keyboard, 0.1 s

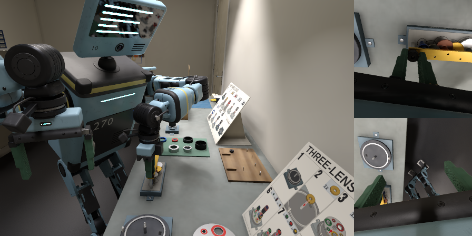R -242 245 373, 0 100 0, -96 0 -28, 110. L -89 423 620, 0 100 0, 19 0 98, 20. Base. Camera 514, 0 34 94, 100 -1 0

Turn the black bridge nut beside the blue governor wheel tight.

L> e12 x20
